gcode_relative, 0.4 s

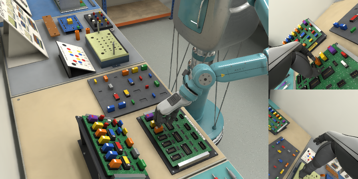R 465 68 393, 0 0 -100, 100 0 0, 96, tips 15 -12 123, 21 106 124, 4 106 125. L 497 422 55, 4 -1 -100, -100 0 -4, 18, tips 15 -22 124, 16 -66 124, 6 -43 74. Base. Camera 869 944 780, -32 -67 -67, -91 42 1

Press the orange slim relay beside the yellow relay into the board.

T2 G91 G1 X-0.1 Y-11.2 Z21.6 A-0.4 B-0.1 C-4.3 S13.1
T2 M100 (thumb) -0.1 -5.7 0.0
T2 M100 (index) 0.7 10.8 -1.2
